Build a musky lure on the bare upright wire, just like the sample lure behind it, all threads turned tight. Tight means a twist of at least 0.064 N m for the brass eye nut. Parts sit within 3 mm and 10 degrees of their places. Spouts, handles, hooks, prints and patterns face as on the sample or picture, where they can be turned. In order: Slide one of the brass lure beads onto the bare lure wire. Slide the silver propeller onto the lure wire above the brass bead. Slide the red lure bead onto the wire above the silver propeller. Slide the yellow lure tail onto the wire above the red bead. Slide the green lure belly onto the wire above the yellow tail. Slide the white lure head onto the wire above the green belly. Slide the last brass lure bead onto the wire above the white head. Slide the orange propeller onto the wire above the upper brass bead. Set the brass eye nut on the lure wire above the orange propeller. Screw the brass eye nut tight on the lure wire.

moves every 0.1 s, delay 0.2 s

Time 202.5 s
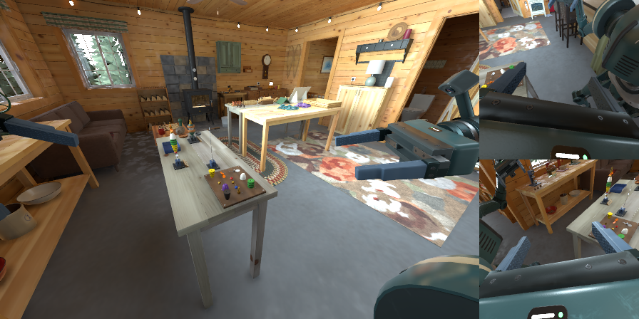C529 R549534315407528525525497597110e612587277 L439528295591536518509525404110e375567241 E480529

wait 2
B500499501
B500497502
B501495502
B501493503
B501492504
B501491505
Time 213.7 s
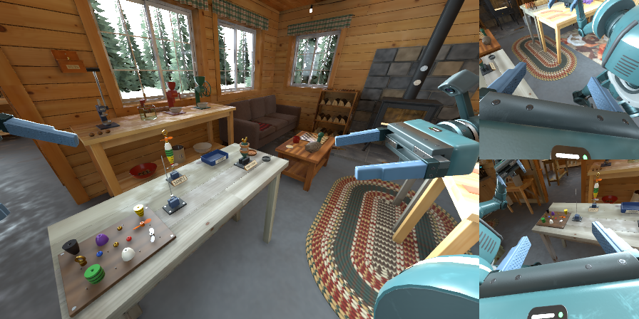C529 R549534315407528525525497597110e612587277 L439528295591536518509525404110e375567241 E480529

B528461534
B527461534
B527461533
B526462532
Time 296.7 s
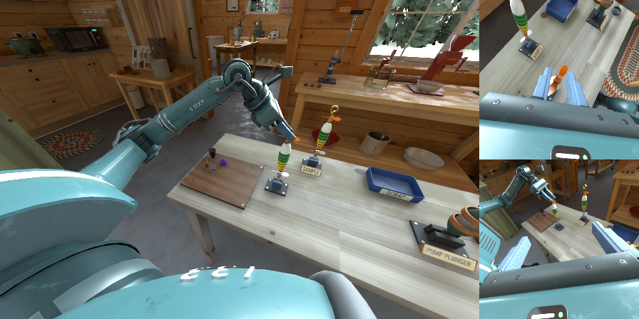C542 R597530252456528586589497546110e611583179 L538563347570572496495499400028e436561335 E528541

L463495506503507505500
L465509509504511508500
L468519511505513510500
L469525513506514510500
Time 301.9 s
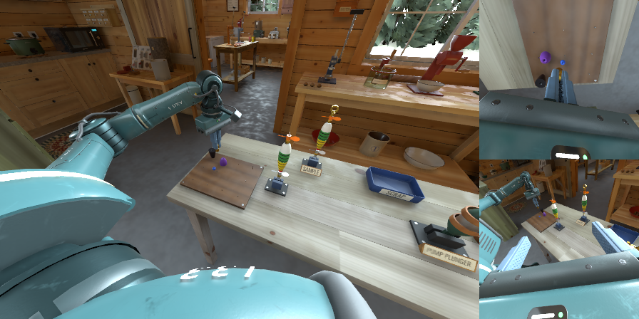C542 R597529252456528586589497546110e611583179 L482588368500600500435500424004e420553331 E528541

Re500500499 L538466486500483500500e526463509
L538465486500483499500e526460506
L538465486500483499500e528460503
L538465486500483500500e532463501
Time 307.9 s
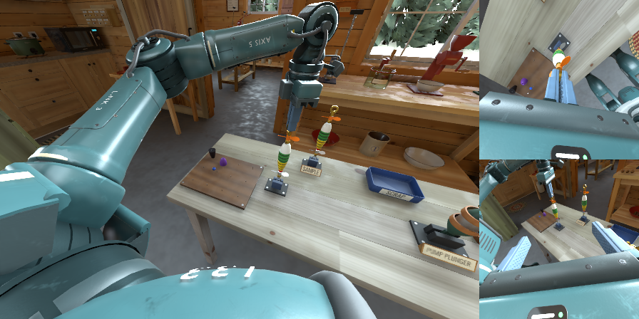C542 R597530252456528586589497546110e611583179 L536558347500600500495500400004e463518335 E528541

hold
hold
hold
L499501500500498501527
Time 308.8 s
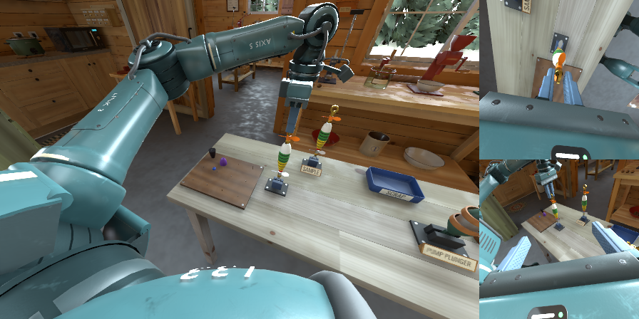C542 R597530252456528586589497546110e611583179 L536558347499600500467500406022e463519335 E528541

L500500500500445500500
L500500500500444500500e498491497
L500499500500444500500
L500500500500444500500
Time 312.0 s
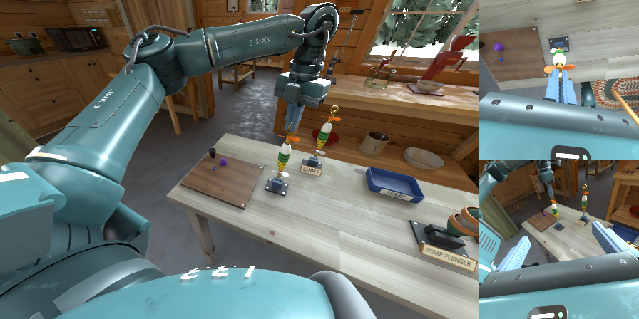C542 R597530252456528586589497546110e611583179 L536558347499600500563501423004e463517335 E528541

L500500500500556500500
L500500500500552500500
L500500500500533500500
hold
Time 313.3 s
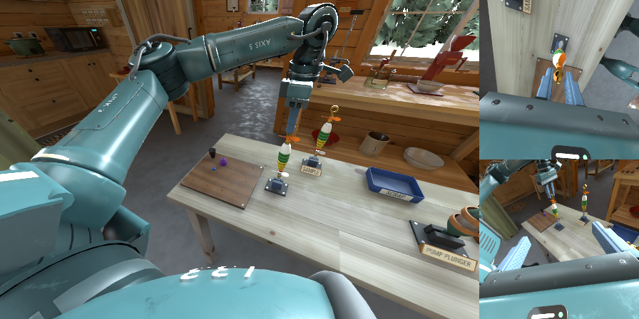C542 R597530252456528586589497546110e611583179 L536558347499600500468500405025e464520336 E528541

L500500500500445500500
L500500500500444500500
L500500500500444500500
L500500500500444500500
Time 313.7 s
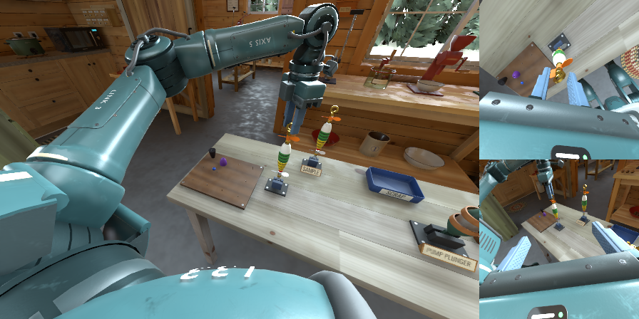C542 R597530252456528586589497546110e611583179 L536558347499600500534500406031e463517335 E528541

L500500500500444500500
L500500499500444500500e499491497
L500500500500444500500
L500500500500444500500
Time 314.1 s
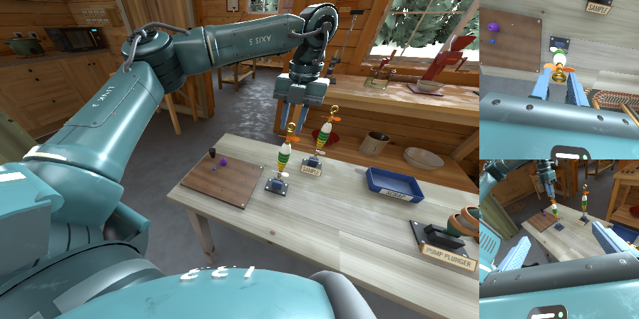C542 R597530252456528586589497546110e611583179 L536558347499600500592501461031e463516334 E528541

L500500500500444500500
L500500500500444500500
L500500500500445500500
L500500500500448500500
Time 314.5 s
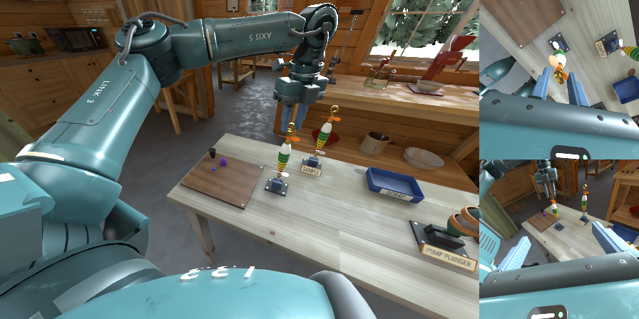C542 R597530252456528586589497546110e611583179 L536558347499600500591501542031e463512333 E528541

L500500500500467500500
L500500500500488500500
L500500500500498500500
hold
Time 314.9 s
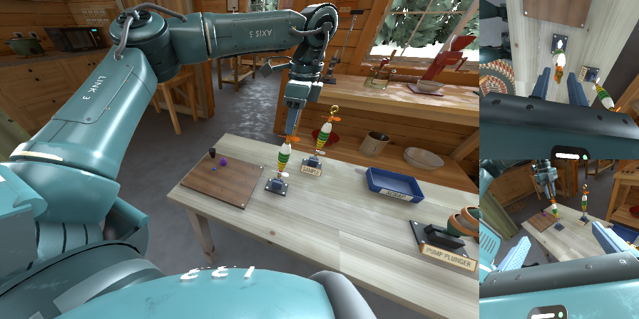C542 R597530252456528586589497546110e611583179 L536558347499600500544500590031e463510332 E528541

hold
L500500500500502500469
L500500500500505500500
L500500500500515500500
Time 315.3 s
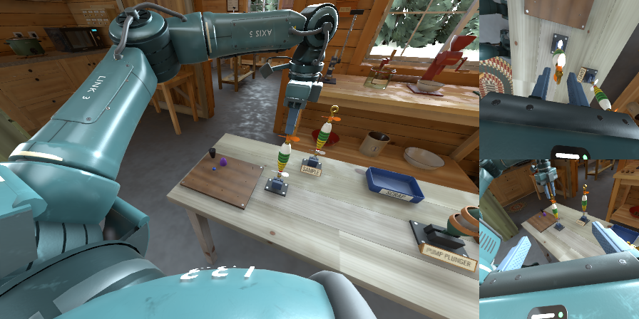C542 R597530252456528586589497546110e611583179 L536558347499600500542500591031e463510332 E528541

L500500500500526500500
L500500500500539500500
L500500500500550500500
L500500500500555500500
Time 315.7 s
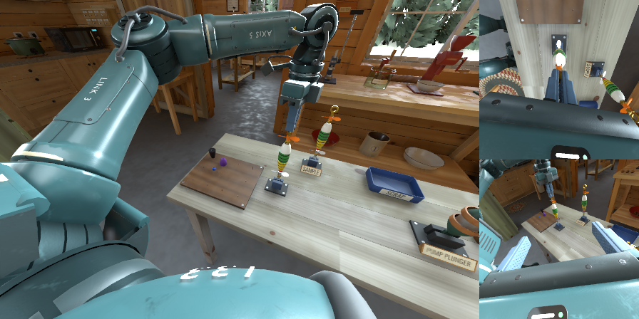C542 R597530252456528586589497546110e611583179 L536558347499600500566501575004e463511333 E528541

L500500500500556500500e500504501
L500500500500556500500
L500500500500556500500
L500500500500556500500
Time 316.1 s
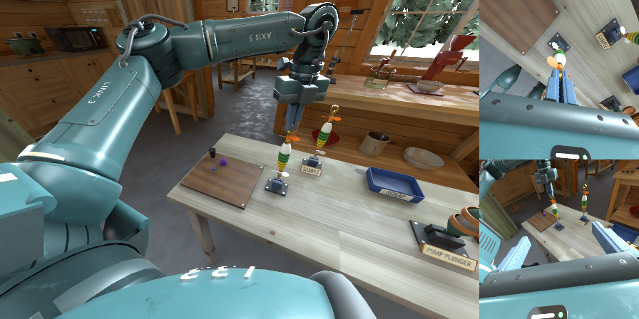C542 R597529252456528586589497546110e611583179 L536558347499600500600501505004e463513334 E528541

L500500500500556500500
L500500500500556500500
L500500500500556500500
L500500500500556500500
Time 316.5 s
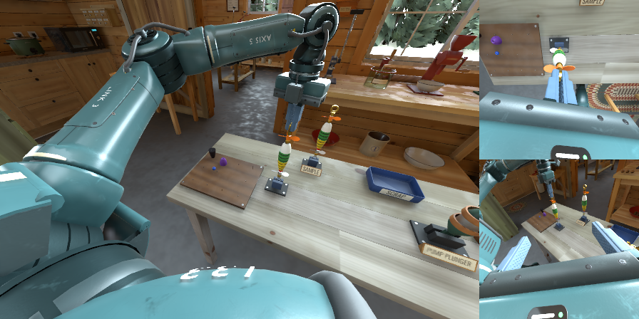C542 R597529252456528586589497546110e611582179 L536558347499600500571500430004e463516334 E528541

L500500500500556500500
L500500500500556500500
L500500500500552500500
L500500500500533500500
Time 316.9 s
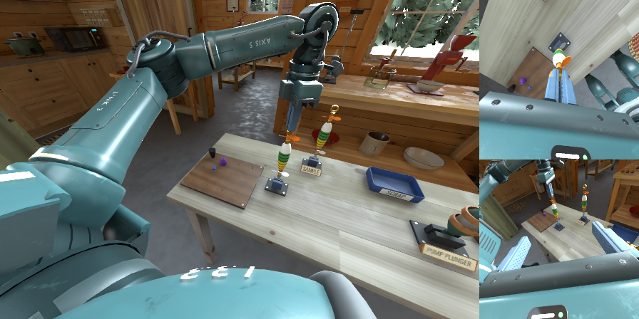C542 R597529252456528586589497546110e611582179 L536558347499600500497500400004e463519335 E528541

hold
L500500500500502500500
hold
hold
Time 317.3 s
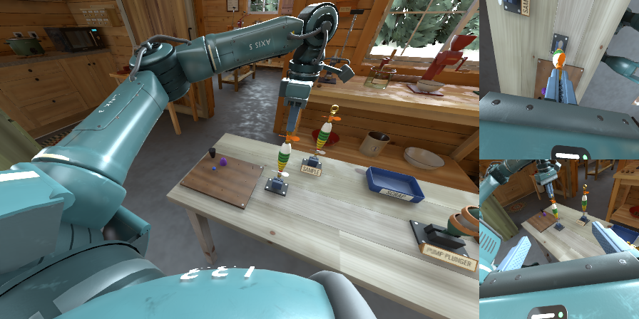C542 R597529252456528586589497546110e611583179 L536558347500600500458500409004e464520336 E528541

L500500500500498500527
L500500500500495500500
L500500500500486500500e499495499
L500500500500474500500
L500500500500460500500
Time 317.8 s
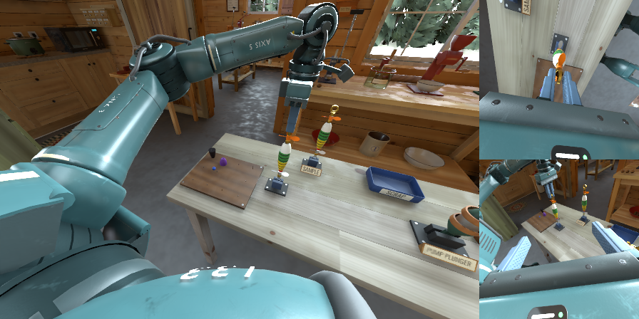C542 R597529252456528586589497546110e611583179 L536558347500600500463500407019e464520336 E528541

L500501500500450500500
L500500500500445500500
L500499500500444500500
L500500500500444500500
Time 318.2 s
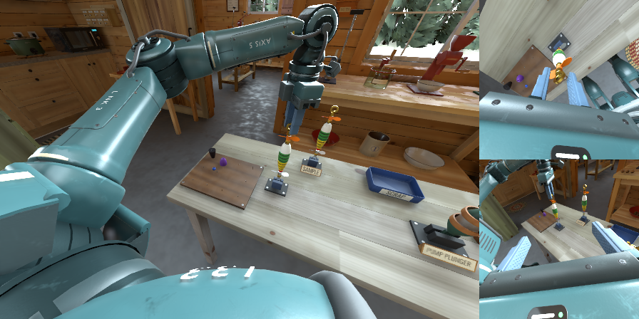C542 R597530252456528586589497546110e611583179 L536559347499600500524500403031e463518335 E528541

L500500500500444500500
L500500500500444500500e499491497
L500500500500444500500
L500500500500444500500
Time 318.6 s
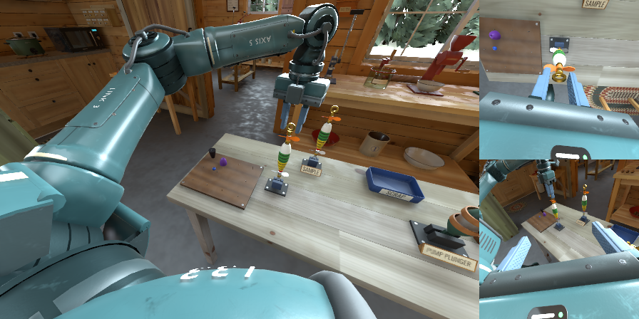C542 R597530252456528586589497546110e611583179 L536558347499600500588500452031e463517335 E528541

L500500499500444500500
L500500500500444500500
L500500500500445500500
L500500500500444500500
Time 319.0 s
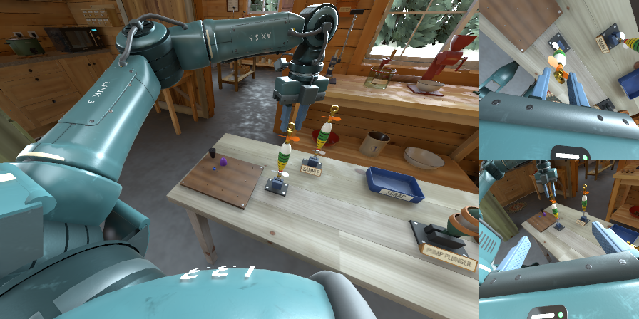C542 R597530252456528586589497546110e611583179 L536558347499600500595501532031e463513333 E528541

L500500500500448500500
L500500500500467500500
hold
L500500500500498500500
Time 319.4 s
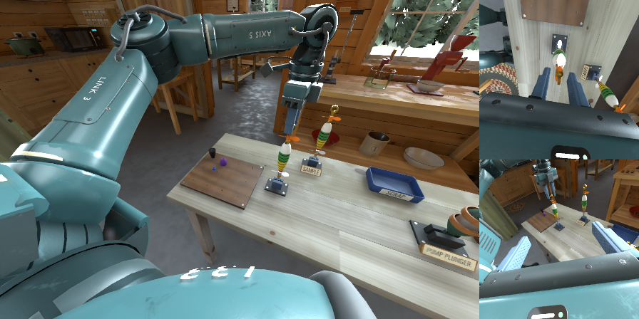C542 R597530252456528586589497546110e611583179 L536558347499600500546500589031e462511332 E528541

hold
hold
L500500500500502500469
L500500500500505500500
L500500500500515500500
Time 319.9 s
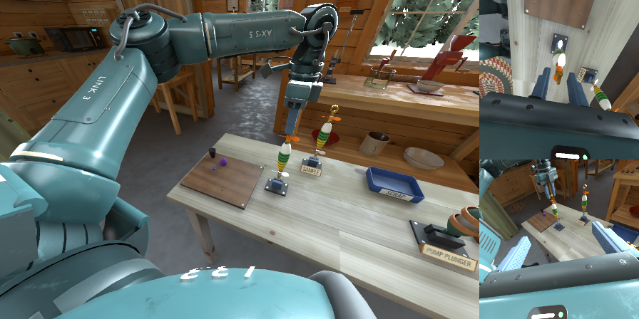C542 R597530252456528586589497546110e611583179 L536558347499600500542500591031e462510332 E528541

L500500500500526500500
L500500500500539500500e501502501
L500500500500550500500
L500500500500555500500
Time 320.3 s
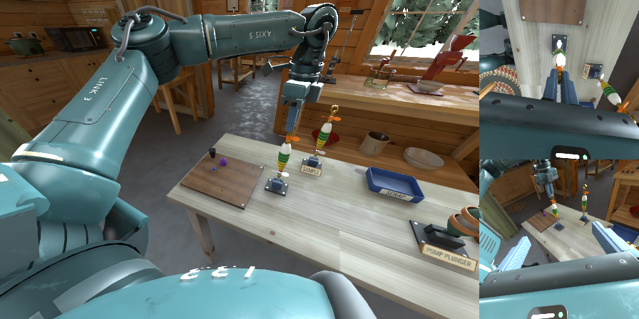C542 R597530252456528586589497546110e611583179 L536558347500600500560500580004e463511333 E528541

L500500500500556500500
L500500500500556500500
L500500500500556500500
L500500500500556500500
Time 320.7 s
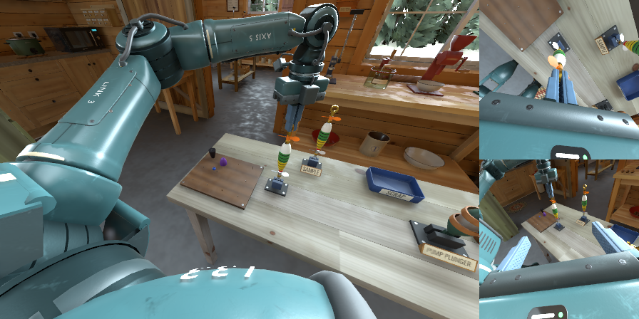C542 R597530252456528586589497546110e611583179 L536558347499600500599501515004e463513334 E528541

L500500500500556500500
L500500500500556500500
L500500500500556500500
L500500500500556500500
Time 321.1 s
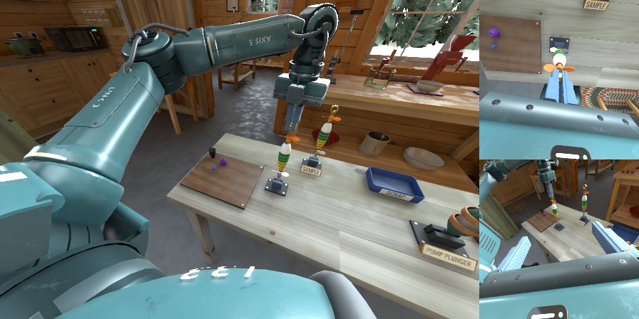C542 R597530252456528586589497546110e611583179 L536558347499600500578500437004e463517335 E528541

L500500500500556500500
L500500500500556500500e499501500
L500500500500552500500
L500500500500533500500
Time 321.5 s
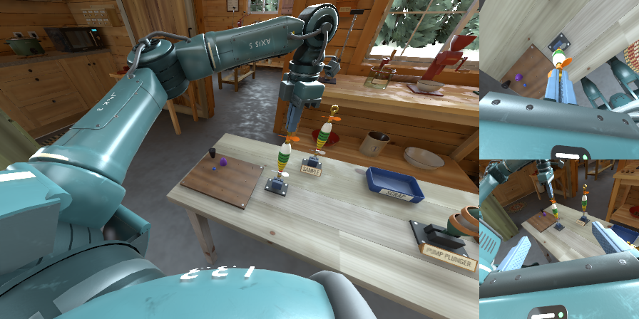C542 R597530252456528586589497546110e611583179 L536558347499600500507500400004e463519335 E528541

hold
L500500500500502500500
hold
hold
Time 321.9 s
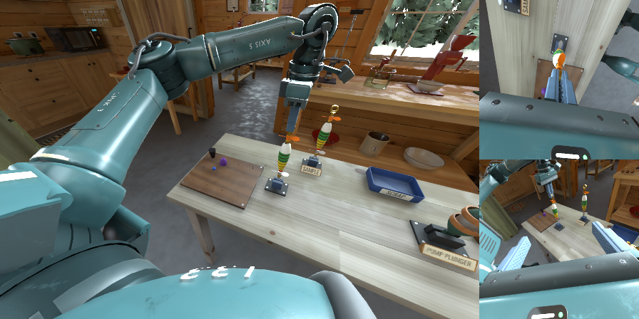C542 R597529252456528586589497546110e611583179 L536558347499600500458500409004e463519335 E528541

L500500500500498500527
L500500500500495500500
L500500500500486500500
L500500500500474500500
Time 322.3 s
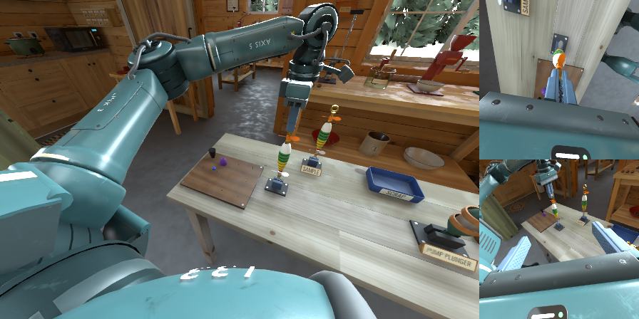C542 R597529252456528586589497546110e611583179 L536558347499600500459500409008e463519335 E528541

L500500500500460500500
L500500500500450500500
L500500500500445500500
L500499500500444500500
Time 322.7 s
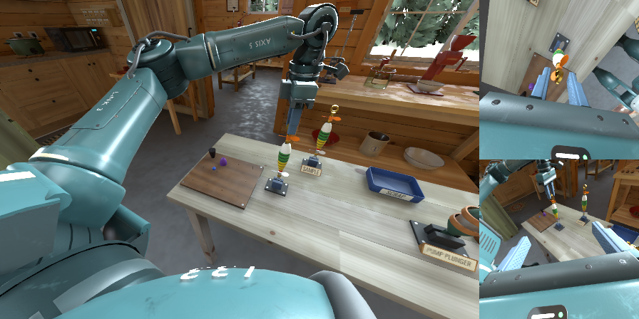C542 R597529252456528586589497546110e611583179 L536558347499600500495500400031e463519335 E528541

L500500500500444500500
L500500500500444500500
L500500500500444500500e499491497
L500500500500444500500
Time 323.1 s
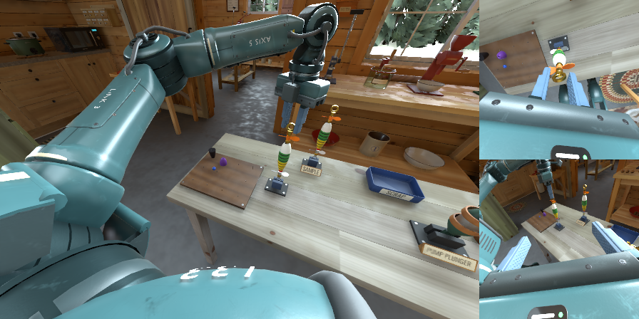C542 R597529252456528586589497546110e611583179 L536558347499600500569500428031e463517335 E528541

L500500500500444500500
L500500500500444500500
L500500500500444500500
L500500499500445500500
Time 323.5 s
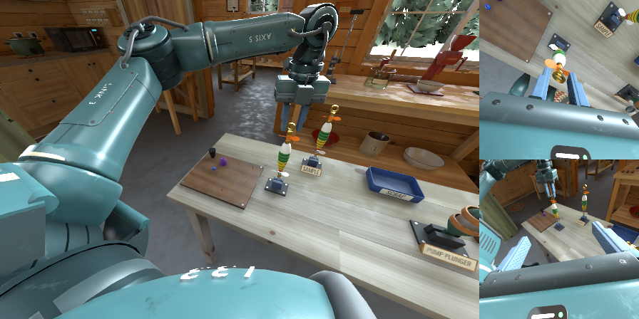C542 R597529252456528586589497546110e611583179 L536558347500600500600500502031e463514334 E528541

L500499499500445500500
L500500500500448500500
L500500500500467500500
L500500500500487500500
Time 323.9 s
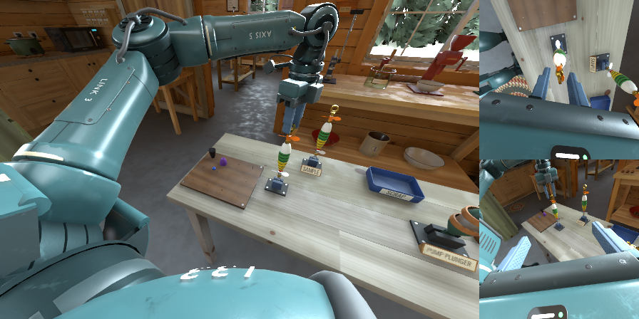C542 R597529252456528586589497546110e611583179 L536558347499600500567500574031e462511333 E528541

hold
hold
L500500500500502500469
L500500500500506500500
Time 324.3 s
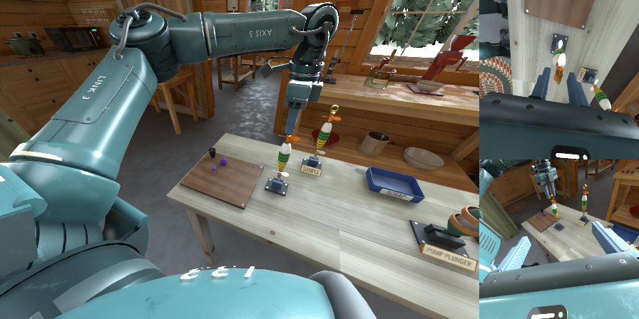C542 R597529252456528586589497546110e611582179 L536558347499600500541500591031e462510332 E528541

L500500500500515500500
L500500501500526500500
L500500501500539500500
L500500500500550500500
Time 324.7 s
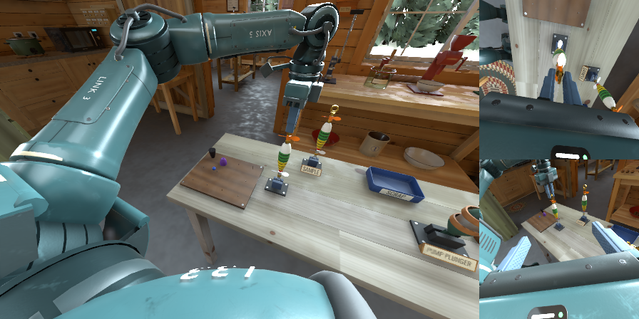C542 R597529252456528586589497546110e611582179 L536558347500600500551500586011e463510332 E528541

L500500500500555500500e500504502
L500500500500556500500
L500500500500556500500
L500500500500556500500
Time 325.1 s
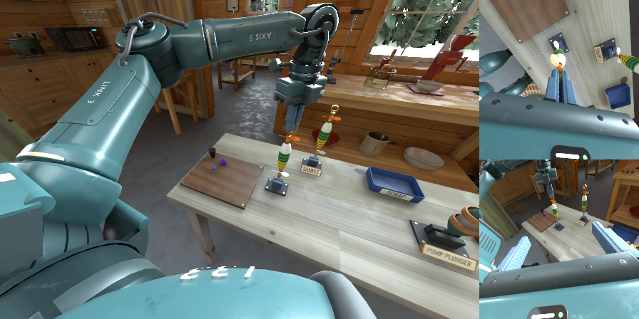C542 R597529252456528586589497546110e611583179 L536558347499600500594501535004e463513333 E528541

L500500500500556500500
L500500500500556500500
L500500500500556500500
L500500500500556500500
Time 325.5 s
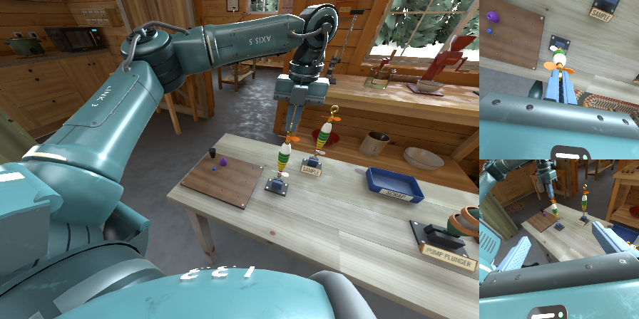C542 R597530252456528586589497546110e611583179 L536559347499600500589501455004e463516334 E528541

L500500500500556500500
L500500500500556500500
L500500500500556500500
L500500500500552500500
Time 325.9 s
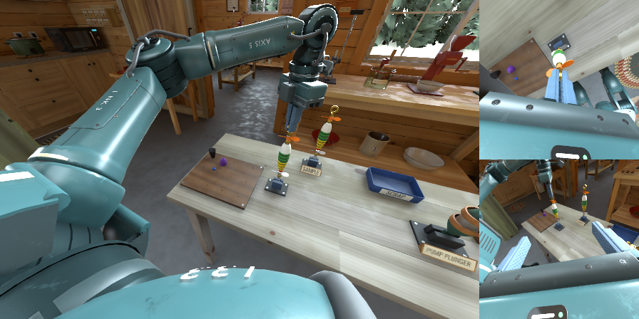C542 R597530252456528586589497546110e611583179 L536559347499600500527500404004e463519335 E528541

L500500500500533500500
hold
L500500500500502500500
hold
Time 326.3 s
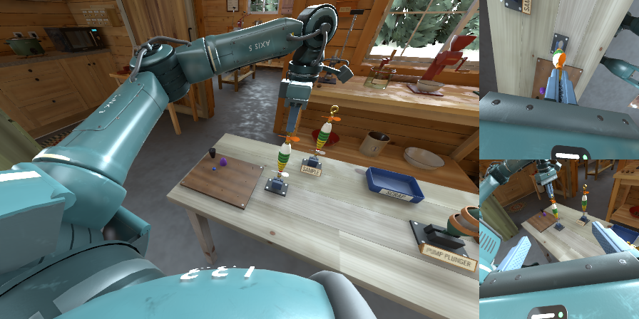C542 R597530252456528586589497546110e611583179 L536559347500600500460500408004e463521336 E528541

hold
L500500500500498500527
L500500500500495500500
L500500500500486500500e500496499
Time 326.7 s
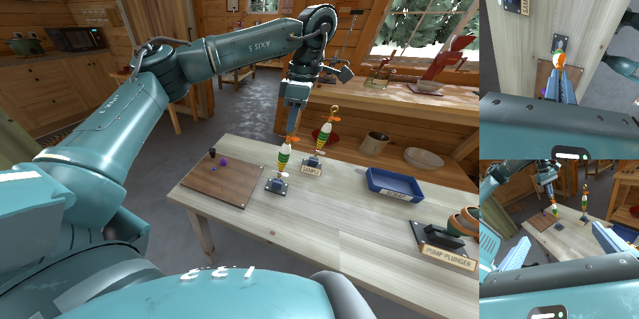C542 R597530252456528586589497546110e611583179 L536559347500600500458500409004e463521336 E528541

L500500500500474500500
L500500500500460500500
L500500500500450500500
L500500500500445500500
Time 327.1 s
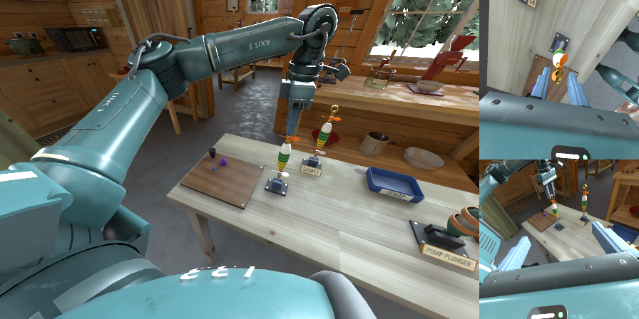C542 R597530252456528586589497546110e611583179 L536559347499600500486500401031e463520336 E528541

L500500500500444500500
L500500500500444500500e499491497
L500500500500444500500
L500499500500444500500
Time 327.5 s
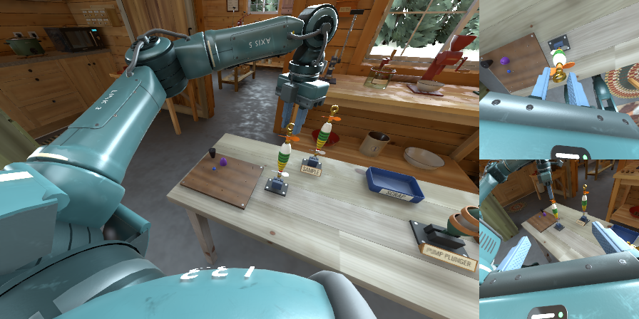C542 R597530252456528586589497546110e611583179 L536559347499600500561500421031e463518335 E528541

L500500500500444500500
L500500500500444500500
L501500499500444500500
L500500499500444500500
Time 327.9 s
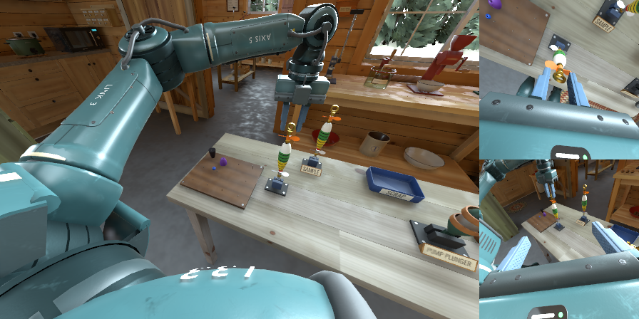C542 R597529252456528586589497546110e611582179 L536558347499600500600501492031e463515334 E528541

L500500500500445500500
L500500500500445500500
L500500500500448500500e500490496
L500500500500467500500
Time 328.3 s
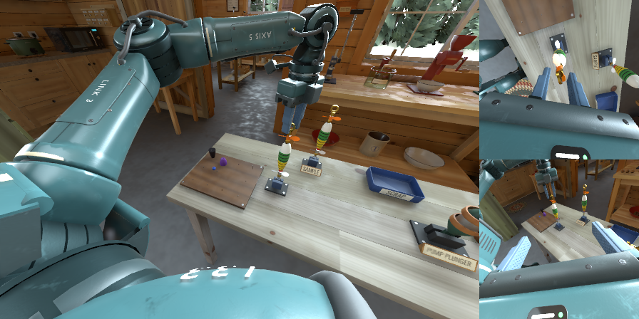C542 R597529252456528586589497546110e611582179 L536558347499600500574501567031e463512333 E528541

L500499500500487500500
L500500500
hold
L500500500500501500469
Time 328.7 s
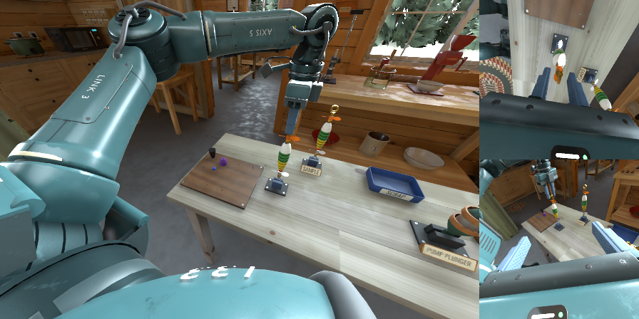C542 R597529252456528586589497546110e611583179 L536558347499600500542500591031e463509332 E528541

L500500500500502500500
L500500500500505500500
L500500500500515500500
L500500500500526500500
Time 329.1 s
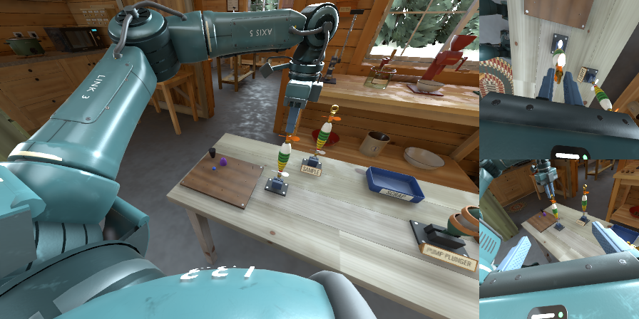C542 R597529252456528586589497546110e611583179 L536558347499600500543500590013e463509332 E528541

L500501500500539500500
L500501500500549500500
L500501500500553500500
L500501500500554500500
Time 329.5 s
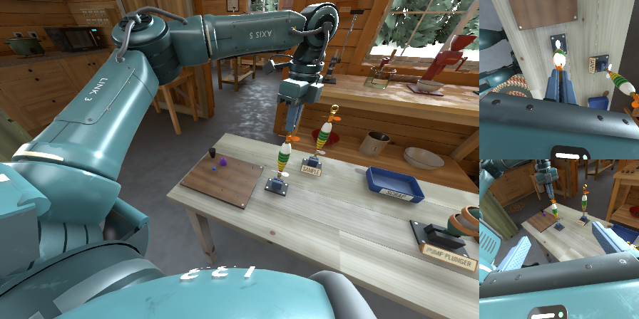C542 R597529252456528586589497546110e611583179 L536558347499600500579501562004e463511333 E528541

L500501500500554500500
L500501500500555500500
L500501500500555500500
L500501500500554500500
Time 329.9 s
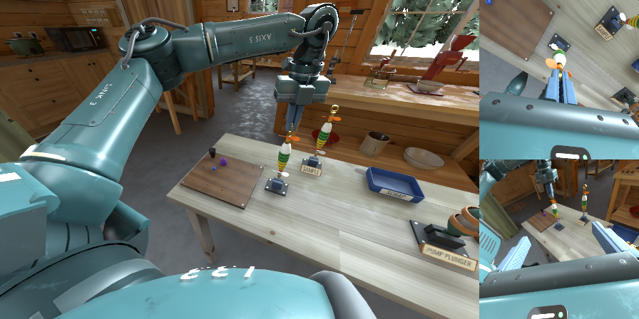C542 R597529252456528586589497546110e611583179 L536558347499600500599501487004e463514334 E528541

L500501500500554500500
L500501500500554500500
L500501500500555500500
L500501500500555500500e500502501
